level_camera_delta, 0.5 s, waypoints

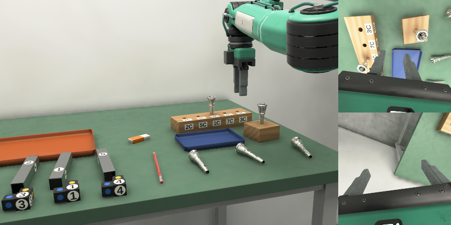R 361 53 1279, -3 100 -2, -69 -4 -72, 110. L 199 190 967, 1 100 -1, 11 -1 -99, 39. Camera 319, -1 25 97, 100 3 0

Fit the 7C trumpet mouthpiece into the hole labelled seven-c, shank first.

R500500500 L425508569500500501500
